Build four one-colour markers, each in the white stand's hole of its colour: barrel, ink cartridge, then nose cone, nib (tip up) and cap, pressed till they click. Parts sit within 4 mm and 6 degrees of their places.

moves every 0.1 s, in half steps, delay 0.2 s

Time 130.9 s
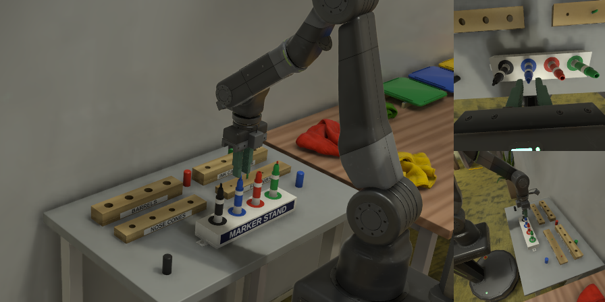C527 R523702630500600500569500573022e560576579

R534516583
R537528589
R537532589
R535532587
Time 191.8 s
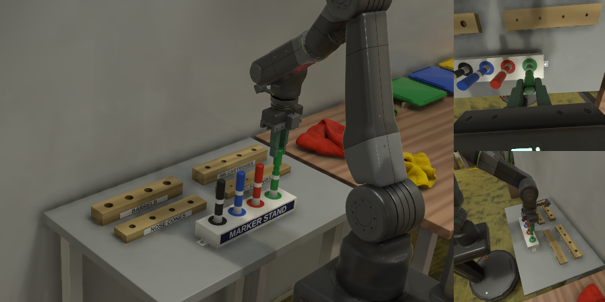C527 R546700653500600500569500572020e568577590

R502518498500520500500
R502512498500520500500
R500506498500512500500
R500502498
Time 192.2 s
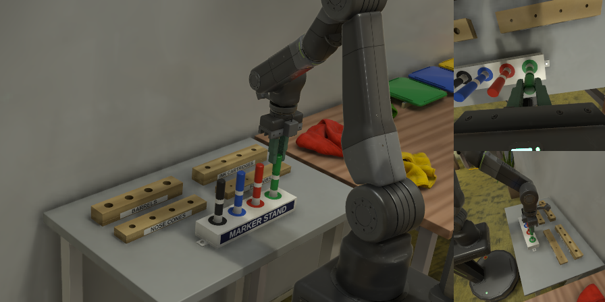C527 R546705653500600500578500562020e566579593

hold
hold
R500506498
R500516498
R500522498
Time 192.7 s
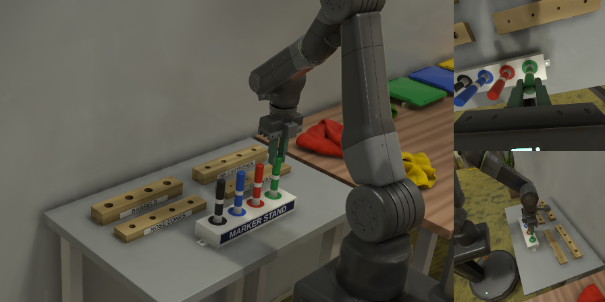C527 R546705653500600500579500561020e566579594

R500526498
R500526498500502500500
hold
R500510498
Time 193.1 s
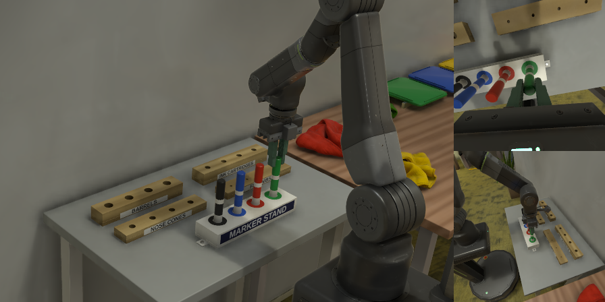C527 R546706654500600500579500561020e565579595

R502496498
R502486498
R500478498
R500484498
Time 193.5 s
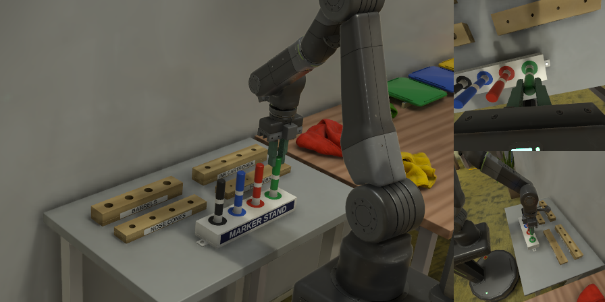C527 R546706654500600500580500560020e566579594

R500494498
hold
hold
R500508498
R500518498500500500518
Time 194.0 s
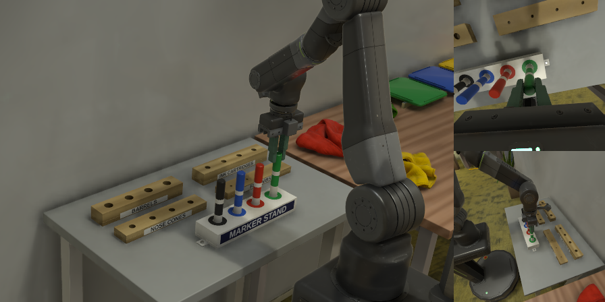C527 R546703654500600500580500560020e567578593

hold
R502502498
hold
hold
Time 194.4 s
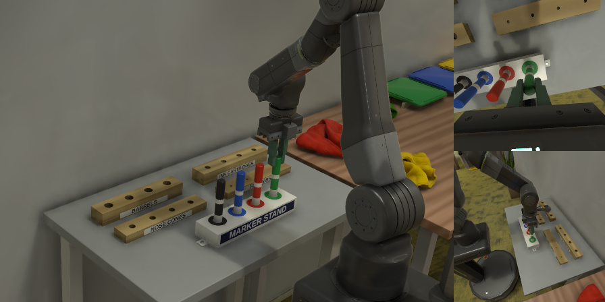C527 R546706654500600500580500560020e566579594

hold
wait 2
R500484498
R500464498
R501440496
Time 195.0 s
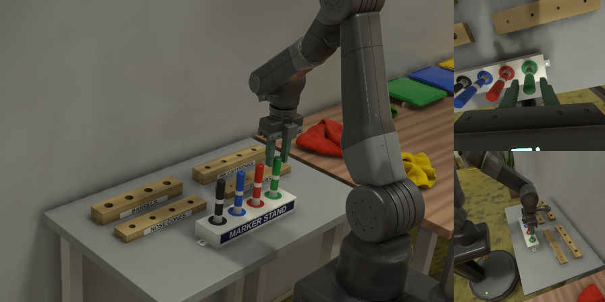C527 R546706654500600500580500560038e566579593

R501420496
R500414498
R502420498
R502440500
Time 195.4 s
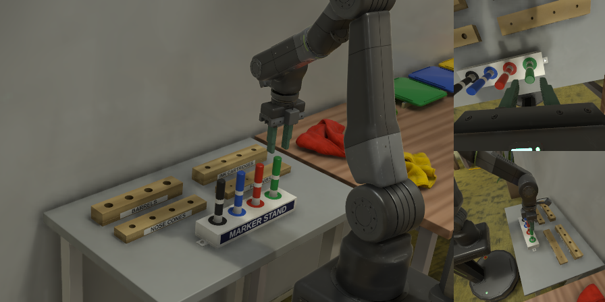C527 R546693653500600500580500560038e571575587

R500462500
R500484498
R500494498
hold
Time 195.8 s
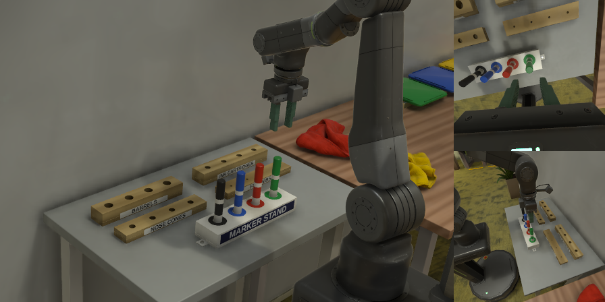C527 R546680653500600500580500560038e575573580

hold
hold
hold
R500500498
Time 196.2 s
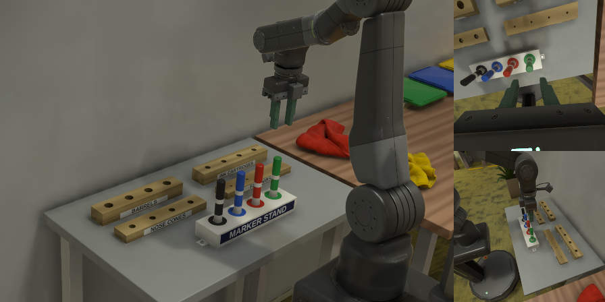C527 R546679653500600500580500560038e575572580

hold
hold
hold
hold
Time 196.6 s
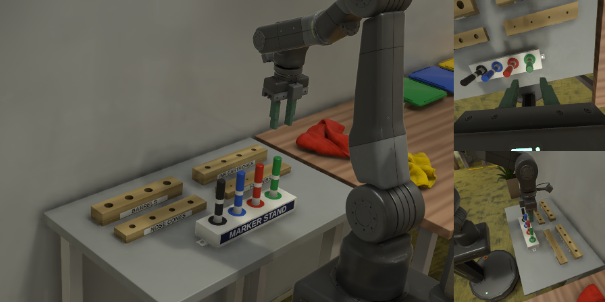C527 R546679653500600500580500560038e575572580

done
